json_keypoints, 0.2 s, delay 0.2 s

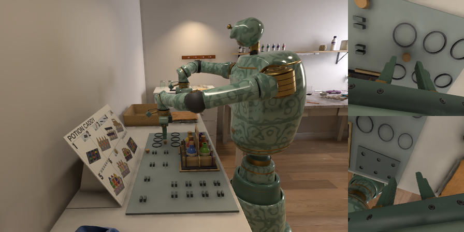R 398 -211 183, -1 0 -100, 57 -82 -1, 42. L 518 -52 63, -1 0 -100, -1 -100 0, 40. Base. Camera 470 970 496, -1 -95 -30, -100 1 -3
{"right": {"points": [399.2, -211.5, 303.0, 381.0, -185.8, 183.2, 416.0, -236.5, 182.8]}, "left": {"points": [518.9, -51.9, 183.3, 518.2, -82.2, 63.3, 518.5, -22.2, 63.2]}, "base": [0.0, 0.0, 0.000]}

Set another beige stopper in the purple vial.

{"right": {"points": [399.2, -211.3, 303.0, 380.9, -185.6, 183.2, 415.9, -236.3, 182.8]}, "left": {"points": [518.6, -53.2, 163.4, 518.0, -83.5, 43.5, 518.3, -23.5, 43.3]}, "base": [0.2, -0.1, 0.000]}
